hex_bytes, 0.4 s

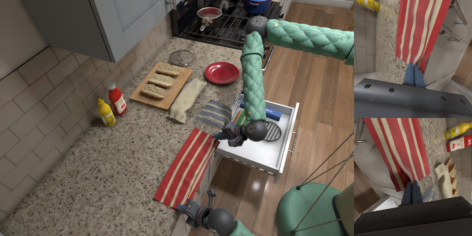R 113 906 630, -72 61 33, -50 -78 37, 2. L -62 911 302, -66 61 43, 54 79 -30, 2. Base. Camera 1366, -6 76 64, 100 8 0

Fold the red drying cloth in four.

800800800800800800FFF80C7EB806800800800FF6800800800
